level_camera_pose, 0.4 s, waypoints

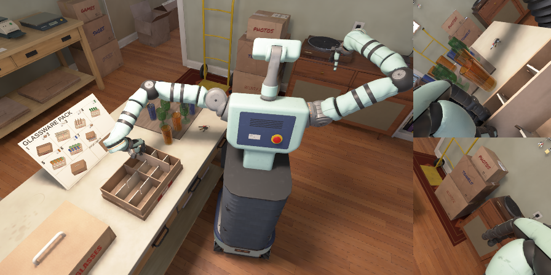R 658 614 1137, 0 100 0, 15 0 99, 81, tips 13 -10 103, 18 89 104, 3 90 105. L -327 864 750, 3 100 5, -41 6 -91, 0, tips 13 -33 104, 18 -43 105, 4 -45 105. Base. Camera 1768, -1 71 70, 100 1 0
R664653534500600500515500599081t500500500i500500500m500500500 L418716437503600505459506409000t500500500i500500500m500500500 B500500500

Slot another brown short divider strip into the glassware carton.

R664654534 L418718438503600506460507409000t501492497i498506498m500502499
